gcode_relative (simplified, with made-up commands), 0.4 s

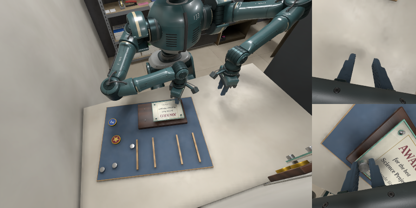R 325 -95 66, 0 0 -100, 75 -66 0, 21. L 370 128 106, 0 0 -100, -98 22 0, 35. Base. Camera 757 -296 685, -58 10 -81, 28 96 -8

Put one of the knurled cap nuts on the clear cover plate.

T1 G91 G1 X-0.2 Y0.2 Z-0.4 A0.0 B0.0 C0.0 S35.9
